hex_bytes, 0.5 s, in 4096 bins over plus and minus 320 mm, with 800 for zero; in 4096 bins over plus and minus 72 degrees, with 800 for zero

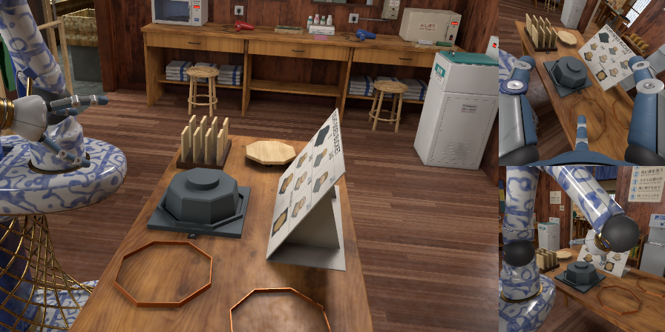R -333 362 867, 72 35 60, 62 6 -78, 142, tips 0 -82 147, 71 41 147, -71 41 147. Base. Camera 684, 2 45 89, 100 -5 0

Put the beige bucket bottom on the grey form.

7FE8027FE8008008000008008008008008008008008008008348A6800
